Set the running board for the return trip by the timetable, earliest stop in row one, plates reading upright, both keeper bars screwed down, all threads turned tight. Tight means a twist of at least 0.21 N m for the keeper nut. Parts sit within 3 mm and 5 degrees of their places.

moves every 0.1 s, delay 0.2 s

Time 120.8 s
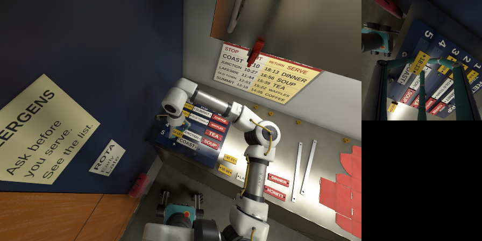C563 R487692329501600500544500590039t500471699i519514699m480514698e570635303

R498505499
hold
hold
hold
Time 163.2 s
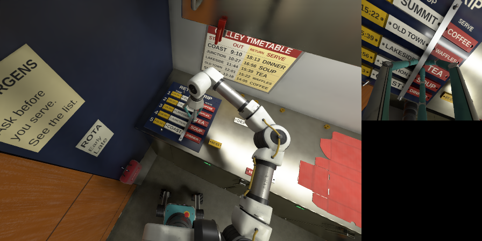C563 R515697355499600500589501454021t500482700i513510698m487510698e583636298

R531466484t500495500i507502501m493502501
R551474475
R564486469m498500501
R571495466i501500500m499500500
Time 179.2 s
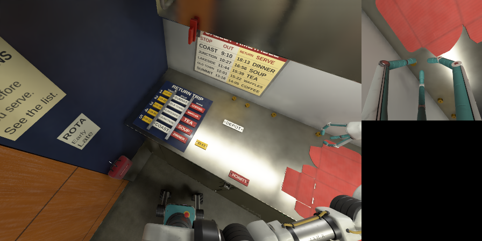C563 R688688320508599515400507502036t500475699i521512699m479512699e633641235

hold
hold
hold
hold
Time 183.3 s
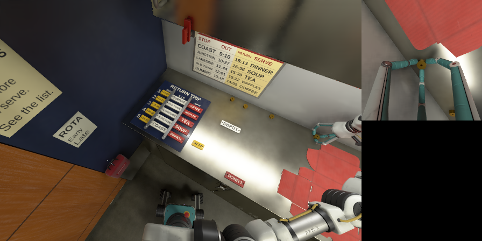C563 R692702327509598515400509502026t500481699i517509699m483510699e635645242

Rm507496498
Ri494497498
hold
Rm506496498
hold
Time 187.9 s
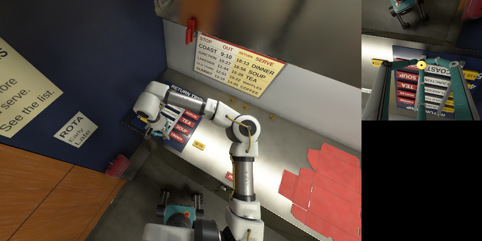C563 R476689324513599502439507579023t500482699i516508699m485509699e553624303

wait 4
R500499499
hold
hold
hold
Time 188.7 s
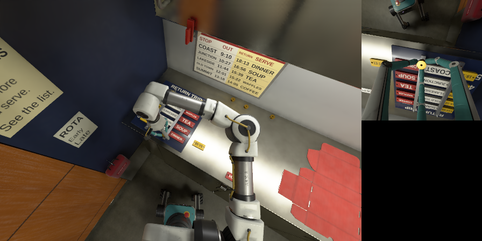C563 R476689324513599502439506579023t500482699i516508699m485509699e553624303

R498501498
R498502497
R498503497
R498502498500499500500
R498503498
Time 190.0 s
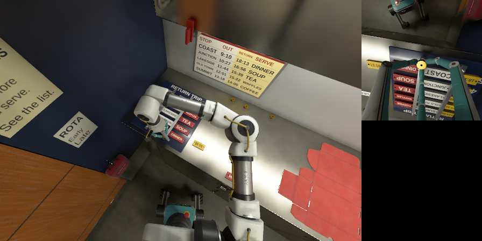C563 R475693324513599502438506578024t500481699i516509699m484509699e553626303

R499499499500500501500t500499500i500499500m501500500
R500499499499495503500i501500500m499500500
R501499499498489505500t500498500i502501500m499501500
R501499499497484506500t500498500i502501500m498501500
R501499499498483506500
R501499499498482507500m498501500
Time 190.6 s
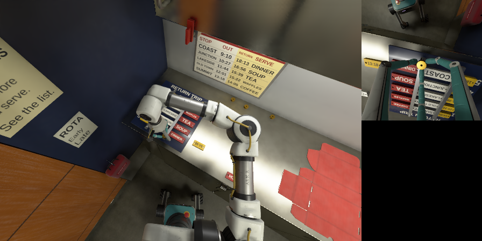C563 R476693324508600501431505572028t500479699i518510699m482510699e556628304

R501499499499483506500t500499500i501501500
R501499499499488505500
Rt500499501
Ri501501501
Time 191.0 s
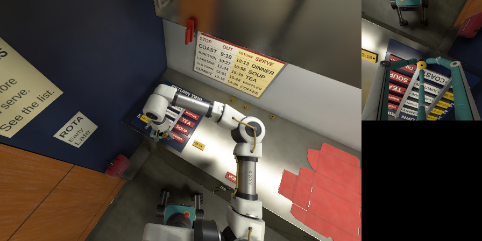C563 R476693323500600500417500556031t500478699i519511699m481511700e561631304

hold
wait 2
Rt500506500i495497500m504498500
hold
Rt500506500i495497500m504498500
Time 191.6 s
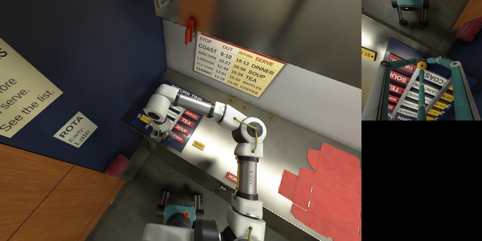C563 R476693323500600500417500556026t500481700i517510700m483510700e562632304

Rt500502499i498499499m501500499
Rt500505498i493496497m506496498
Rt500509497i488493495m511493496
R499499500500513500500t500511497i486492495m513492496
R499499499500537500500
R499499499500558500500i486493495e502490497
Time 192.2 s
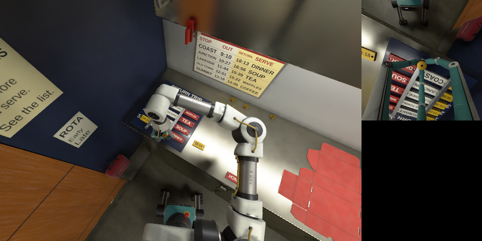C563 R476693323500600500417500556022t500484699i516509699m484509699e562632304

R499500499500570499500i485494495
R499500500500575499500
R499500500500576500500
R499500500500577500500i484493495m513490495
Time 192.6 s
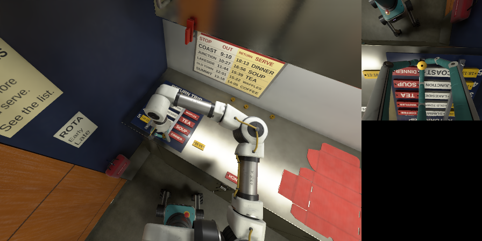C563 R476693323500600500468500595022t500484699i516508699m485510699e561628303

R500499499500576500500t500511496i484494495m513491495e502488496
R499499499500576500500
R500500499500576500500
R500499499500577500500
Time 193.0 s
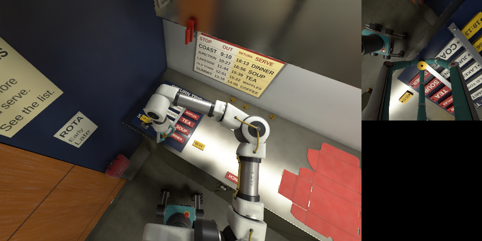C563 R475693323500600500553500585021t500484699i515508699m485509699e562624302

R500499499500577500500e500484494
R500499499500577499500
R500499498500576499500
R499499498500576500500
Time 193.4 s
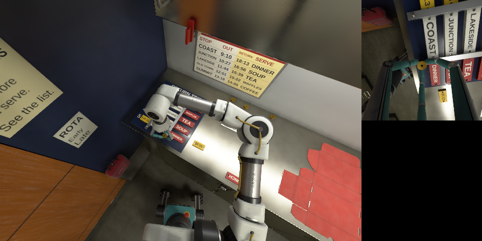C563 R476693323499600500599501512021t500484699i515508699m485509699e562618299

R500499498500576500500e496484493
R499499498500576500500
R499499498500576500500
R499499498500576500500e495481491
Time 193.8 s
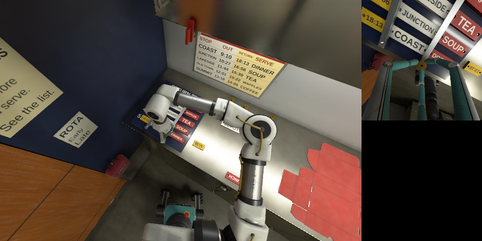C563 R476693324500600500572500431021t500484699i515508699m485509699e561613297

R499499498500577500500i484495495m513491495
R499499498500577500500
R498499498500576500500t500509497i487496496m511492496
R498499498500576500500t500510497i486495495m513492495e490479488
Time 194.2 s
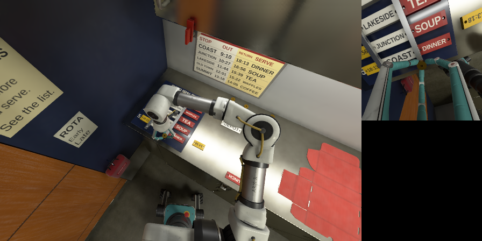C563 R476693324500600500491500400021t500484699i515508699m484509699e559606294

R498499499500576500500t500508498i489498497m509494497
R498499499500577500500i489497497m510494497
R498499499500577500500i490498497m510495497
R498499499500563500500i489497496m511494496
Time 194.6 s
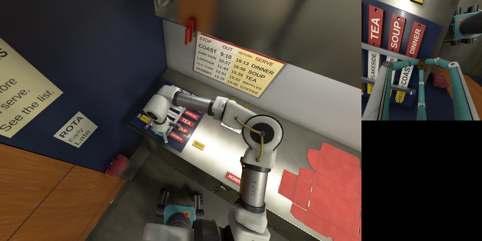C563 R476693323500600500412500453022t500483699i515509699m484508699e555598289

R499499500500539500500t500509497i488496496
Rt500510497m512493496
Ri487496496m513493495
hold
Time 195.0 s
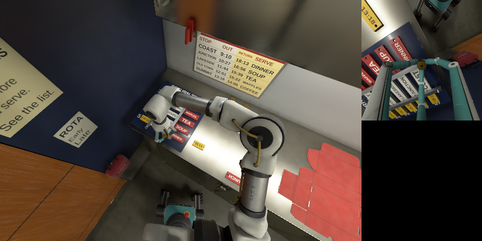C563 R476693324500600500400500507022t500483699i515509699m484509699e552594286

Rt500510497i486495496m513492495
Rt500508498i489496497m510494497
R498499499500501500500t500503499i496499499m503498499
R498499499500497500500t500499500i500501500m499500500
R498499499500476500500t500499500i501501500m499501500e504507505
R499499499500451500500t500499500i501501500m499501500
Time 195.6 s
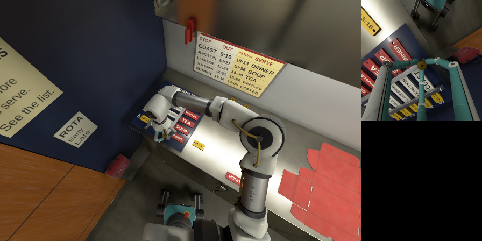C563 R475693324500600500400500508024t500482699i516509700m483509699e552594286

R499500499500434500500t500498500i502501500m498502500
R499500500500427500500t500498500i503502500m498502500
R499499499500425500500
R499499499500424500500t500498500m499500500e510522513
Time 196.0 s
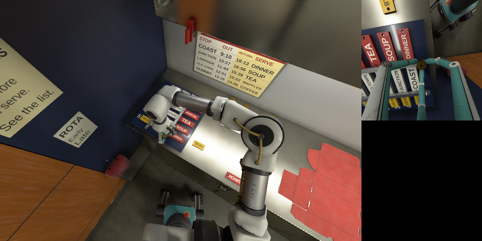C563 R475693323500600500416500446029t500479700i518511700m481511699e556599290

R499499499500424500500
R499499499501424500500
R499499499501424500500
R500499499500424500500
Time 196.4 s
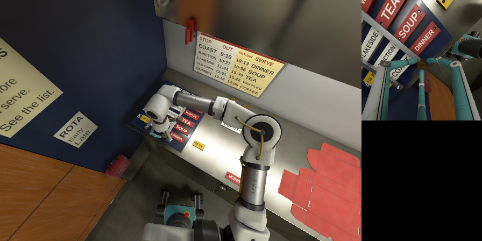C563 R475693324500600500489500401032t500477700i519511700m480511699e559607294

R499499499500424500500
R499499499500424500500e504520509
R499499499500424500500
R499499499501424500500
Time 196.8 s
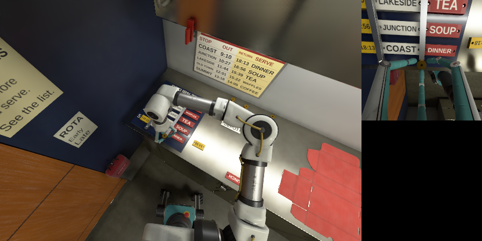C563 R475693323500600500570500428032t500477700i519511700m480511699e561614298

R499499499500423500500
R499499500500423500500e503517506
R499499499500424500500
R499499499500424500500
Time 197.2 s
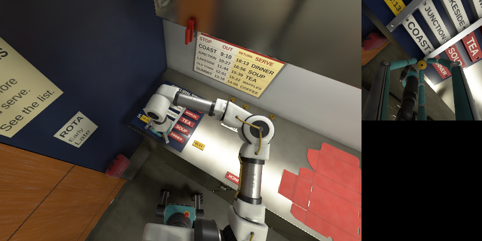C563 R475693324500600500600500510032t500477700i519511700m480511699e561620300

R499499499500424500500
R499499499500424500500e500515505
R499499499500424500500
R499499499500424500500
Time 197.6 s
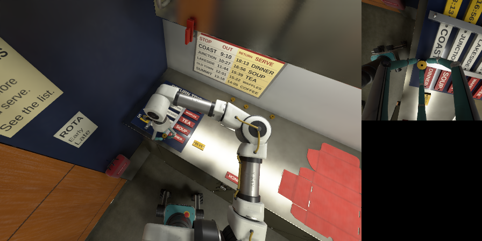C563 R476693324500600500546500589032t500477700i519511700m480511699e562625302

R499500499500423500500
R499499499500423500500e501512503
R499499499500424500500
R499499499500428500500
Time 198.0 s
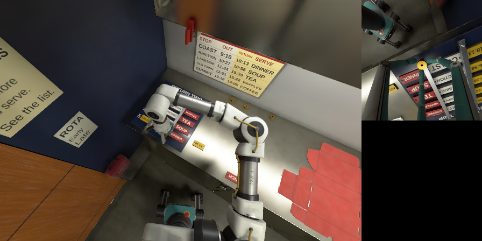C563 R476693324500600500460500592032t500477700i519511700m480511699e562630303

R499499499500449500500
R499499499500472500500
R499499499
hold
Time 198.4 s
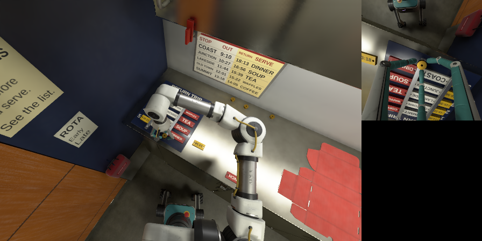C563 R476693324500600500418500558032t500477700i519511700m480511699e561632304

hold
hold
Rt500505500i495497500m504498500
hold
Rt500505500i495497500m504498500
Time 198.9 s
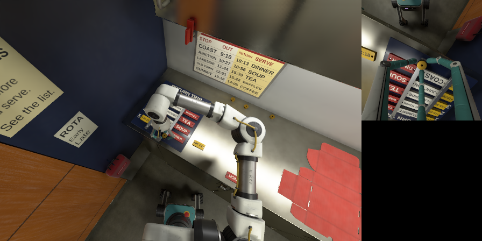C563 R476693324500600500417500556032t500478700i519511700m480511699e561632304

Rt500501500i499499500m504498500
Rt500503499i496497498m504498499
Rt500507498i490494497m508495497
Rt500509497i489494496m510495496
hold
R499499499500513500500
R498499499500537500500t500507498i489494496m509495497
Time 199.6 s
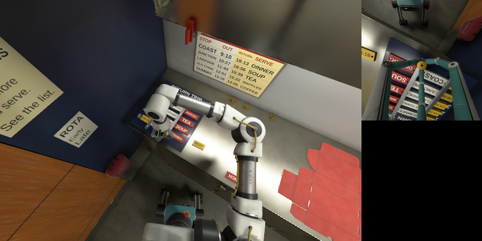C563 R476693324500600500417500556022t500483699i515509700m485509699e561632304

R498499499500558500500e501492498
R498499499500570500500
R499500499500574500500
R499500499500576500500e501489497
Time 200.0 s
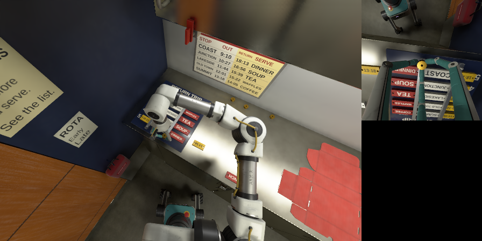C563 R475693324500600500458500591022t500482699i515508700m485509699e561630303

R499499499500577500500
R499499499500577499500
R499499499500576500500t500508497i488495496m509494496
R499500499500576500500e501486495
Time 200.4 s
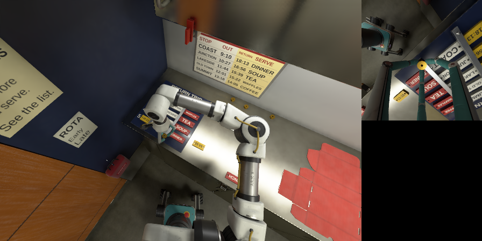C563 R475693323500600500544500590022t500483699i515508700m485509699e562625302

R499499499500576500500m510493497
R499499499500577499500t500508498i487494496m510493497
R499499499500577499500t500509498
R499499499500576500500m510493496
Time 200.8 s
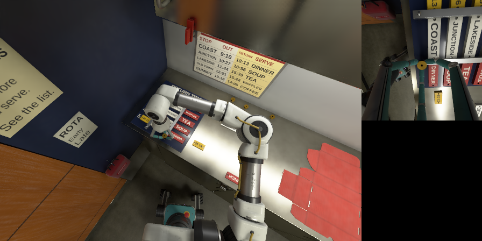C563 R475693324500600500597500523022t500483699i515509700m485508699e561620300

R500499499500576500500e500484494
R500499499500576500500
R499499499500577500500
R499499498500577500500t500511497i486493495m512493496e496482492
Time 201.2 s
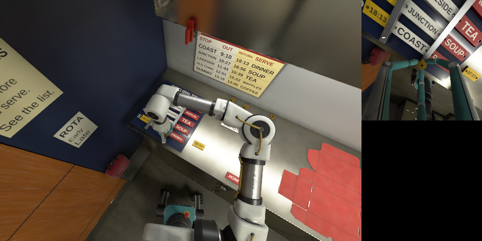C563 R475693324500600500579500439022t500482699i515508700m485508699e561615298

R499499499500576500500t500508498i489495496m509496497
R499499498500576500500
R499499498500576500500e492480490
R499499498500576500500i488495496m509495496
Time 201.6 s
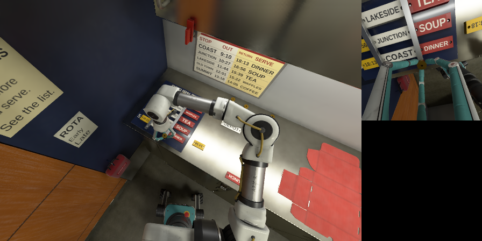C563 R476694324500600500503500400022t500482699i515508699m485508699e560609296

R499499499500576500500
R499499499499577500500t500510497i487495496m511494496
R499499499499577500500t500511496i486494495m512493496
R498499499500576500500i486493495m513492496e487478486
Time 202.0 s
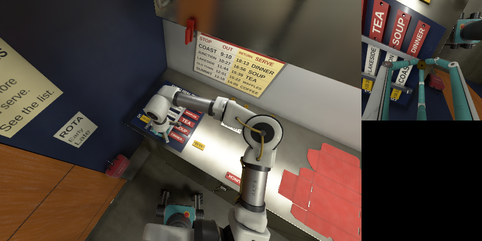C563 R476693324500600500424500435022t500482699i515508699m484508699e557601291

R498499499500563500500
R498499499500539500500
R499499499500518500500t500507498i490495497m509496497
Rt500509498i489494496m511495496
